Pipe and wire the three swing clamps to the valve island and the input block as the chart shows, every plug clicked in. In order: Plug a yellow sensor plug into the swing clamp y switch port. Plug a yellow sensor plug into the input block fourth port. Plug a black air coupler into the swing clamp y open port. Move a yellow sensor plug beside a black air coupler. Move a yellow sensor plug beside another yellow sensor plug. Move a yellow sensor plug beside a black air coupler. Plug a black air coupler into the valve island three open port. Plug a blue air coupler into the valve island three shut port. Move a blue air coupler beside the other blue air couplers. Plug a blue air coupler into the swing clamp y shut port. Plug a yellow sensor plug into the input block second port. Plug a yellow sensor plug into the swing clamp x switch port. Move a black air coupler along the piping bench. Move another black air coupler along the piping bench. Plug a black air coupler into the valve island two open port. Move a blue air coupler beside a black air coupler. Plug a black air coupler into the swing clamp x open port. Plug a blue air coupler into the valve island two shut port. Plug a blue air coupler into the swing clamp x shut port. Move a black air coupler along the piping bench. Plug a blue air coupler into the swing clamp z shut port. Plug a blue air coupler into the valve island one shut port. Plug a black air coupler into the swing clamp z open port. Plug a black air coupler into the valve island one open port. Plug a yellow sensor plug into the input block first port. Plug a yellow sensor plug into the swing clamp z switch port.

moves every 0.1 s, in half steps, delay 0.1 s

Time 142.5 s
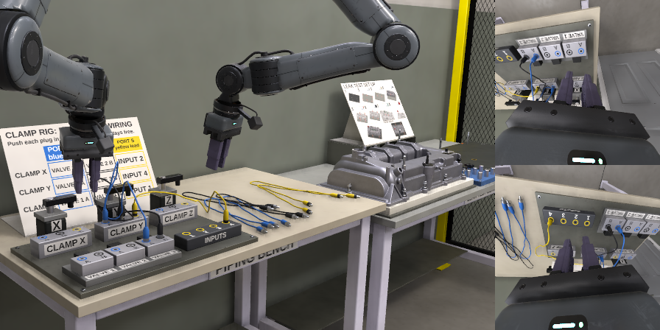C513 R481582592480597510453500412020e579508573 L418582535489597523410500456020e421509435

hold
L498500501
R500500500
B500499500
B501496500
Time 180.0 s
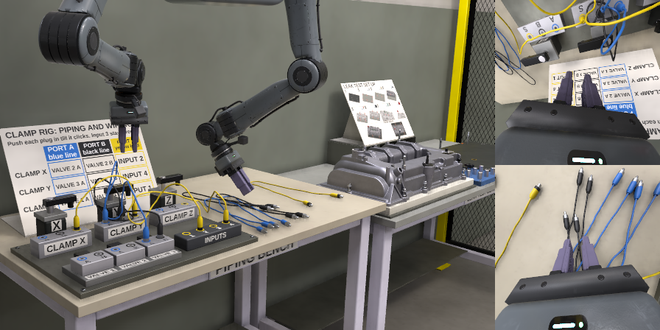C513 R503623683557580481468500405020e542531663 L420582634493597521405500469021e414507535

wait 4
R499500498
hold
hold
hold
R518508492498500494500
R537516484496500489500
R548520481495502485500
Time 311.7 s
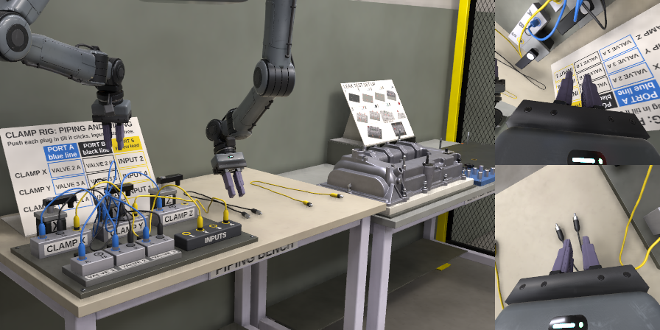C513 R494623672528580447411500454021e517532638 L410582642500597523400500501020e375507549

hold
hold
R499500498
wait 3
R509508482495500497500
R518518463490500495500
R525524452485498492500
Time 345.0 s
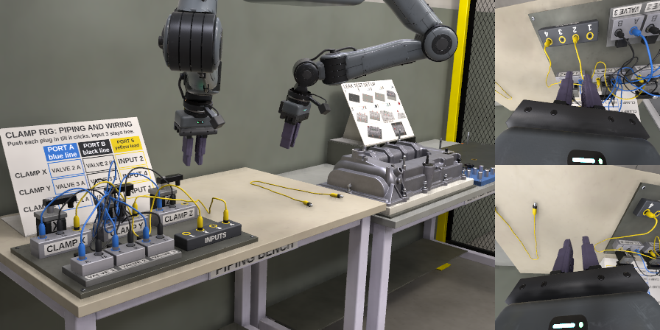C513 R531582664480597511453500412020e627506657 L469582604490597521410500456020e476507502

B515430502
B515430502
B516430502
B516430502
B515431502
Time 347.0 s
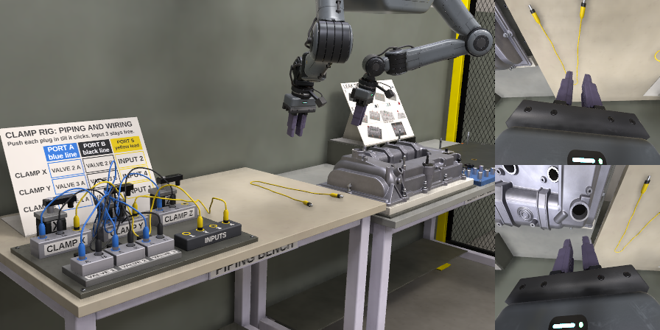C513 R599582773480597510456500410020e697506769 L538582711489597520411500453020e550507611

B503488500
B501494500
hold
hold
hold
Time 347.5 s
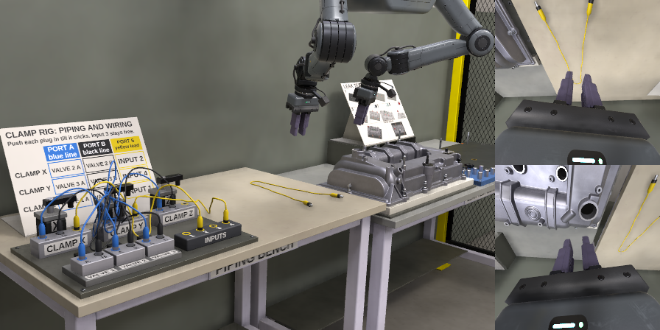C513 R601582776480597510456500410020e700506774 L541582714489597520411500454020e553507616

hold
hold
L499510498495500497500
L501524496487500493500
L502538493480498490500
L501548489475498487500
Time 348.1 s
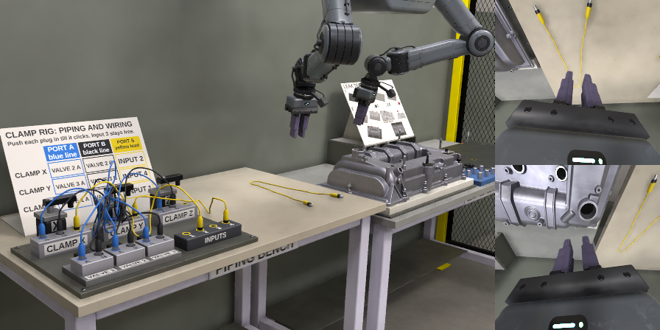C513 R601582776480597510456500410020e700506774 L541585714491598516411500454020e558509618

L500554487472498484500
L502556487471498482500
L503556489472498484500
L502554487470498484500
L500554485469498482500
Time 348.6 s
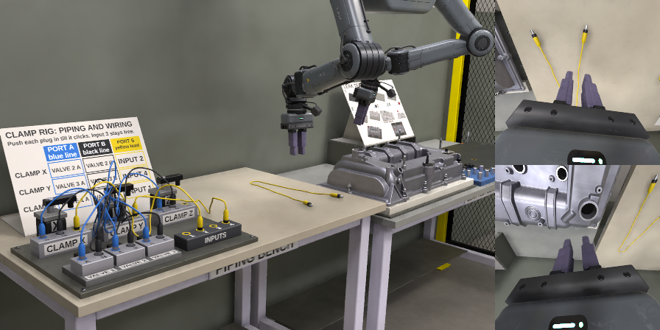C513 R601582776480597510456500410020e700506774 L541600710507599490412501452020e573520637

L503552489469498482500
L503552489470498484500
L500552487470498484500
L500550487472496486500
L500544492475498487500
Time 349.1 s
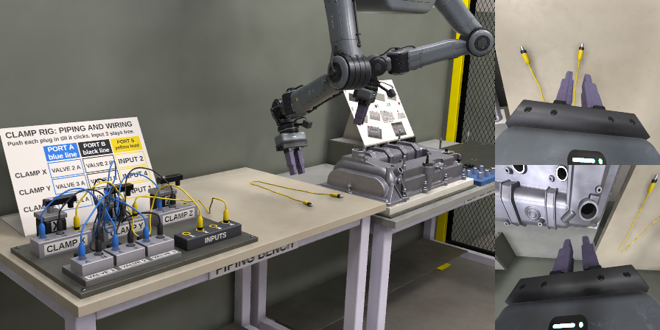C513 R601582776480597510456500410020e700506774 L542615707523590462414501450020e568528655

L500532494480498490500
L501520496487498493500
L501510496494500495500
hold
hold
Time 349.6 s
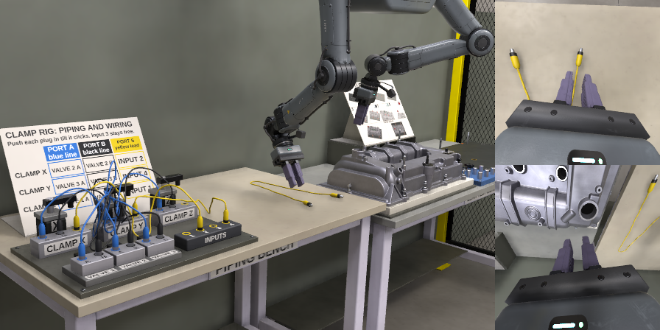C513 R601582776480597510456500410020e700506774 L542623705531580449414500448020e562531666

hold
hold
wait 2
L509510482495502497500
L520518464490504495500
L526522456486504494500
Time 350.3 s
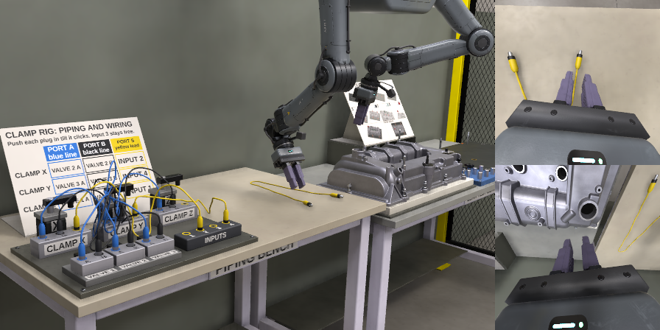C513 R601582776480597510456500410020e700506774 L543624702532578446414500449020e562531666

L526524456486504494500
L518522465490502495500
L514522477494500495500
L507522489
L503520495500500500480
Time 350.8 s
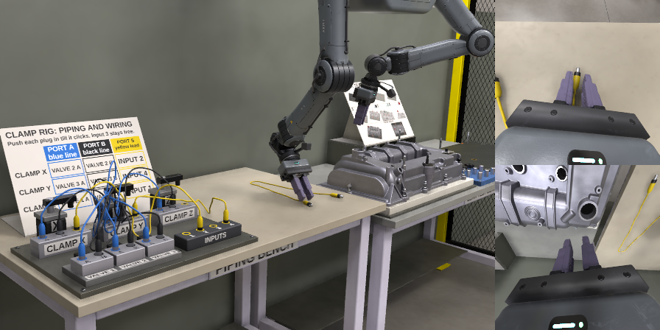C513 R601582776480597510456500410020e700506774 L549631693534571438413500451020e561531667

L501512497
L500506500
hold
hold
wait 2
L500498500
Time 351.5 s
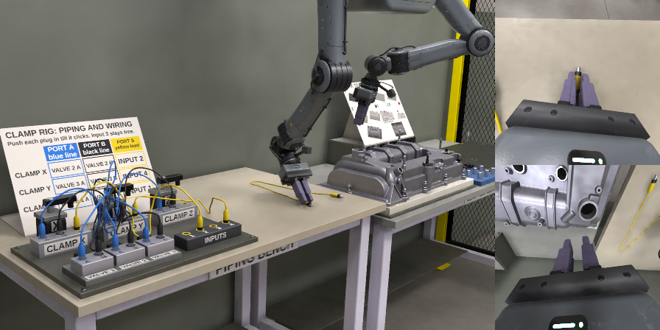C513 R601582776480597510456500410020e700506774 L549633692534571438413500451012e559531668

L500494500
L500476500505500503500
L500458500513502507500
L503452501518502509500
L501452510518504509500
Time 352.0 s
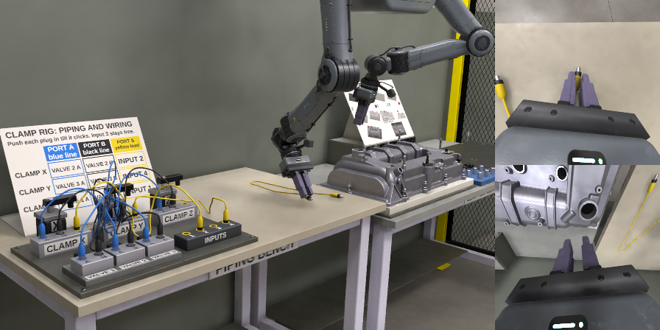C513 R601582776480597510456500410020e700506774 L549627693531576443412500452012e563530662

L498454528521508508500
L499460542525512507500
L500464552529516506500
L499466557529518506500
L500466559529518506500
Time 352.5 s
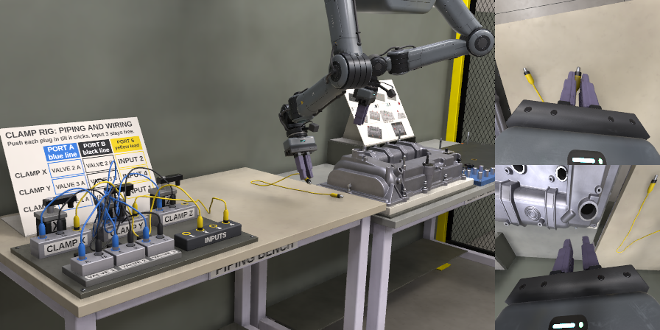C513 R601582776480597510456500410020e700506774 L549615703520590461408504462012e569527650

L498466559529518506500
L498466559530520507500
L498466559530518507500
L500464561531518505500
L500464561531518505500
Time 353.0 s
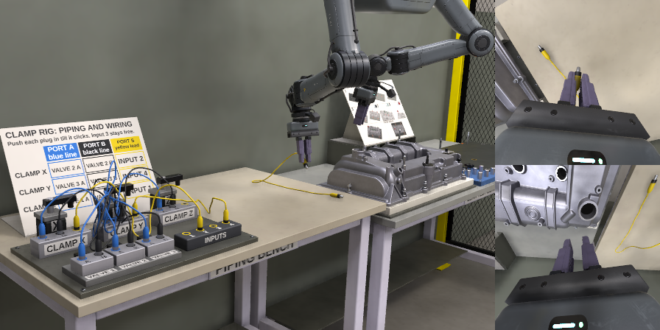C513 R601582776480597510456500410020e700506774 L548605720509598485402506481012e567525645

L500464561529518506500
L500462561530518507500
L500462561532518507500
L499464557529518506500
L501468550525516505500
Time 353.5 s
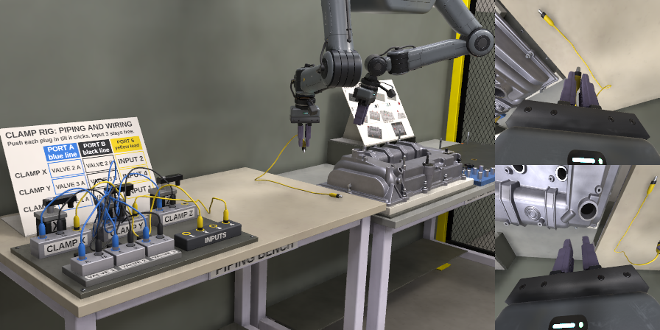C513 R601582776480597510456500410020e700506774 L549595737503599513400503500012e562525642

L502476539520512504500
L502488520
L500496506
hold
hold
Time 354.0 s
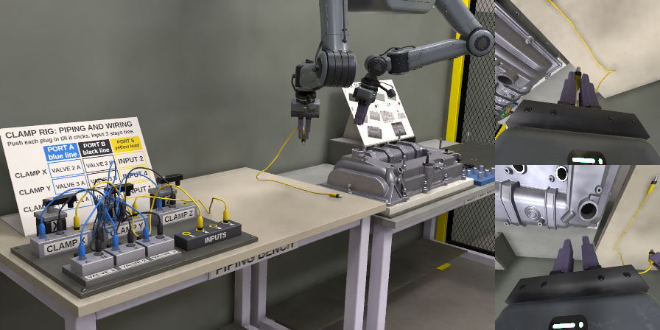C513 R601582776480597510456500410020e700506774 L549590744502597524400500507012e558525642

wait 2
B500503500
B500512498
B500524496
B500536495
B501545493
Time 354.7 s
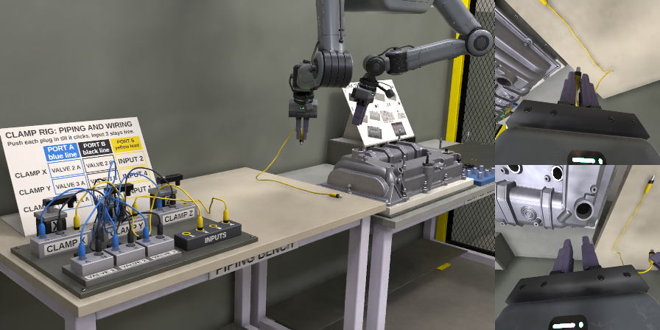C513 R598582773480597510455500411020e697506770 L546590741502597524400500508012e554525639

B501553492
B501559491
B501562491
B501562490
B501559491
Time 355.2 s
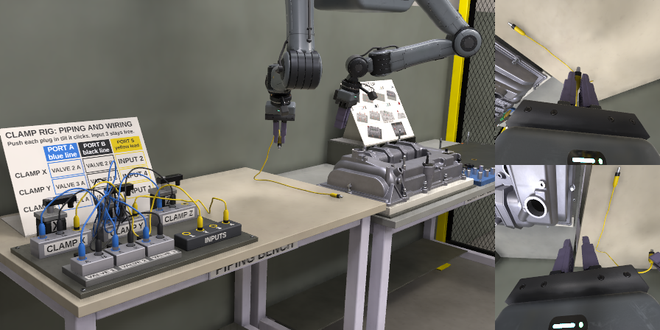C513 R578582751480597511452500412020e677506746 L525590721502597524401500511012e530525619

B501555492
B501548492
B501539493
B500528496
B500517498
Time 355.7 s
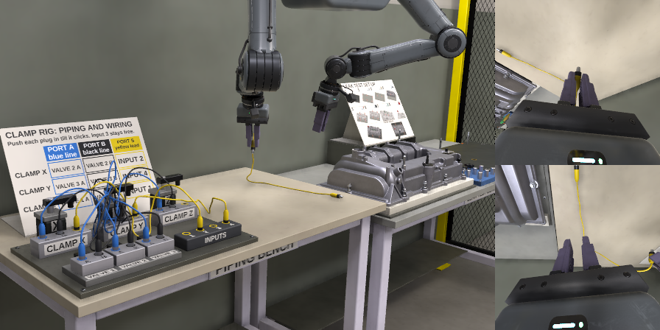C513 R558582732481597511450500414020e657506724 L504590703503597523401500514012e507525601

hold
hold
hold
hold
hold
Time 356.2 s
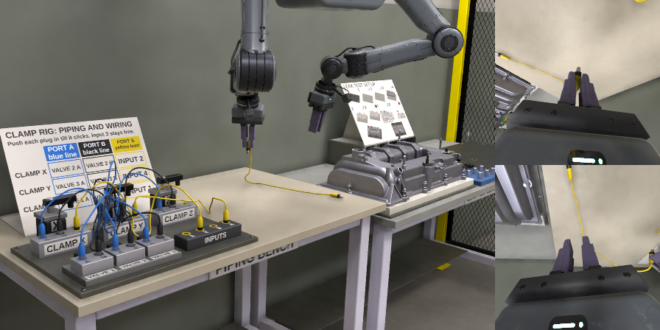C513 R556582730481597512449500414020e654506720 L502590701503597524401500515012e503525599

hold
R500510500496500495500
R504524499492500488500
R507538496488502483500
R511548496486502475500
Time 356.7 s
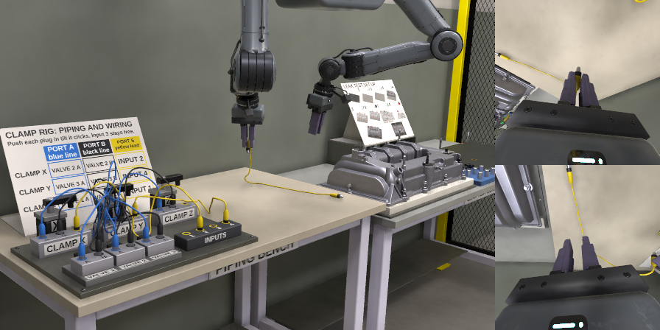C513 R556585729485598509449500414020e651509711 L501590701503597523401500515012e503525599

R511554496483502472500
R511556496483502472500
R513556494482502470500
R511554496482502470500
R509554495483502472500
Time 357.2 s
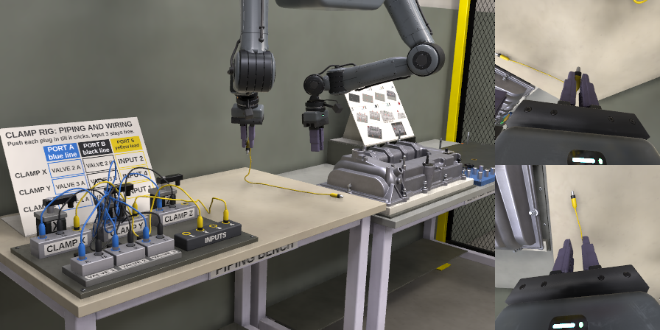C513 R560600728511599493447499415020e631520693 L501590701503597523401500515012e503525599

R511554496483502472500
R511552496482502470500
R509550495482502470500
R510548497483502474500
R510544497486502475500
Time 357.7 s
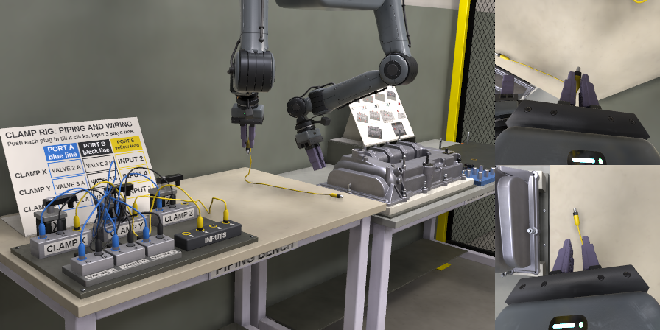C513 R562615727537589475446500416020e612528698 L501590701503597524401500515012e503525599

R508534498490502480500
R504522499492500488500
R502510499
hold
R500500500
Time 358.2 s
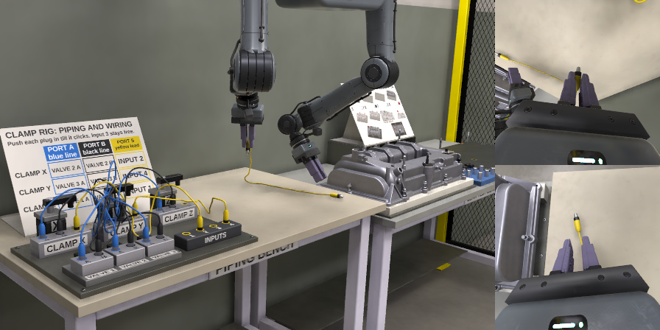C513 R564623726550580467445500417020e602531705 L501590701503597524401500515012e503525599

hold
hold
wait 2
R515508489496500495500
R533518477493498490500
R540524468491496486500
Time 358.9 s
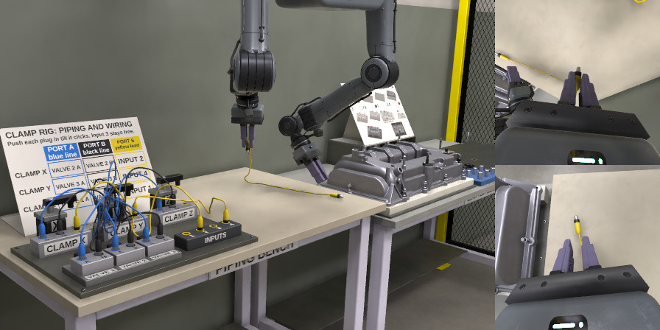C513 R567624724552578465445500416020e602531705 L501590701503597524401500515012e503525599

R540524468491496486500
R530522476495498491500
R520522485496500495500
R512522492
R505520496500500500480
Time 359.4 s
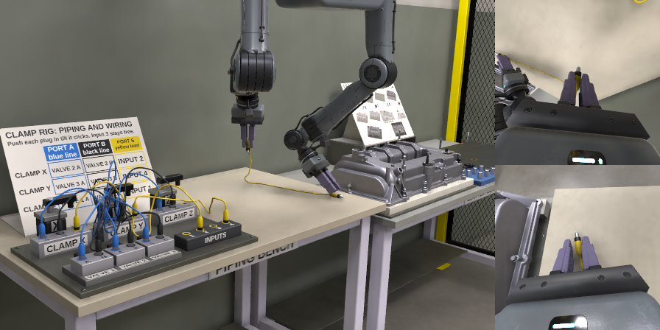C513 R575631718560570462447500415020e601531707 L501590701503597524401500515012e503525599

R502512499
R500504500
hold
hold
hold
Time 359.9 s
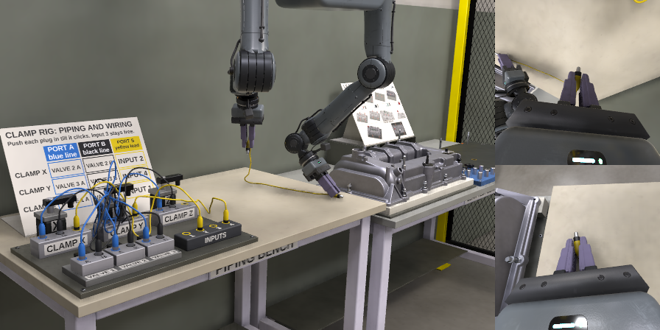C513 R575633718560571463447500415012e600531708 L501590701503597524401500515012e503525599

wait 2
R500498500
R500494500
R500476500504500505500
R500458500508500512500 L499500498
R503452501509500516500 L494496489502492499500
R499450504511500515500 L486488481503484501500
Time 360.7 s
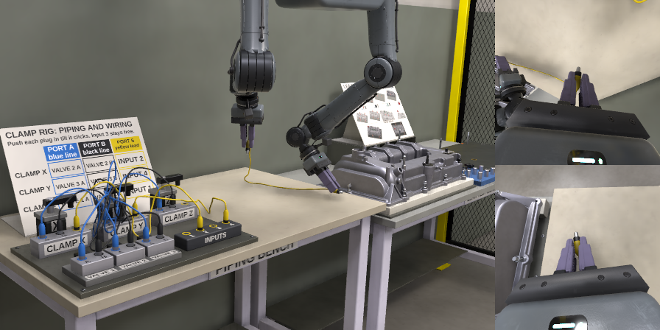C513 R575628718556575465447500415012e606530704 L501590701503597523401500515012e503525599

R491448511514502519500 L476482470503476501500
R485448517518504524500 L471480461504470501500
R484448522519506526500 L472478457507468502500
R480448523521506527500 L469476455507468502500
R477448526521506527500 L467476456505466503500
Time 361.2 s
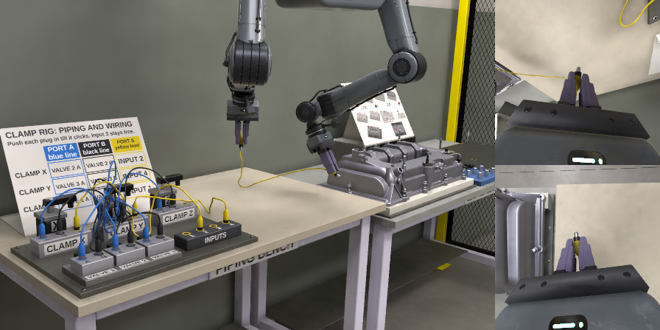C513 R573613721539589476444501417012e621525694 L495586692496596527400499491012e499519587

R481448527521506527500 L469478455505466503500
R479448527522506529500 L465478456505468503500
R479448526521506527500 L469478455504468501500
R481448527521504527500 L469478455505466503500
R479448527521504527500 L468478458505468503500
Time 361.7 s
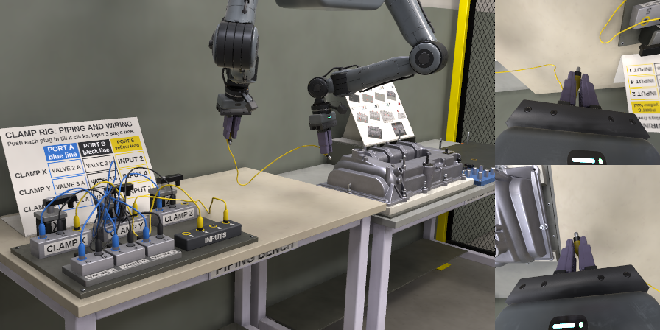C513 R566598729513599494439503421012e636517692 L486579679486595529409499460012e492509575

R479446527521506527500 L475484466504476501500e504474474
R477444526522506529500e573458592 L483490478503484501500e509482482
R477444526520506529500e569450633 L493494490
R479446526519506528500e549446655 L497498499501498502500
R482452522518504524500e525458624
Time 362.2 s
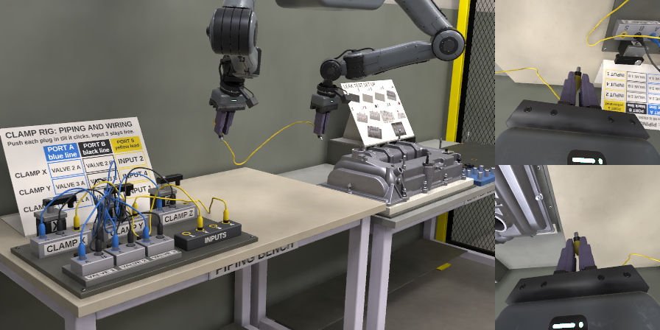C513 R560583736486598514434502425012e655506714 L481575671479593529418500442012e491502569

R490464516514504517500e508474577 L497500499
R497482511507502508500e501488537
Re501496510
R500500500
hold
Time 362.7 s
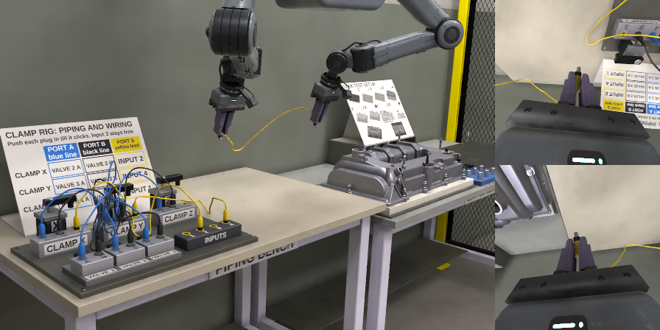C513 R558575740474593524432500427012e658500733 L480575671479593529418499442012e491503569

hold
hold
hold
hold
hold
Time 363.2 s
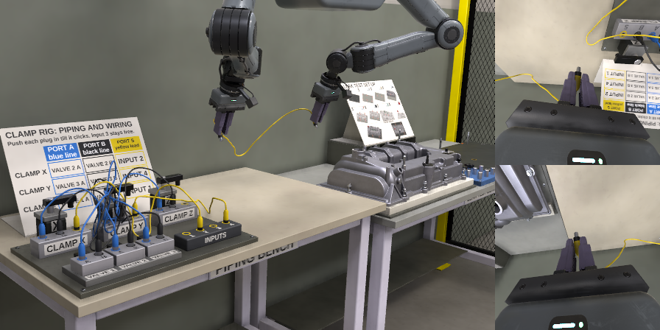C513 R558575740474594524432500426012e658500733 L480575671479593529418499442012e491503569

hold
hold
hold
hold
hold
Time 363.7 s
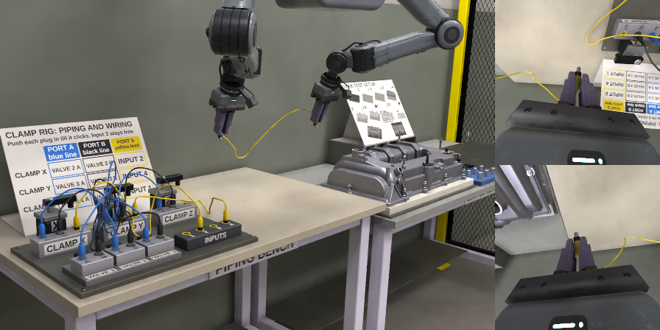C513 R558575740474594524432500427012e658500733 L480575671479593529418499442012e491503569

hold
B497505501
B493514501
B488523502
B484530502
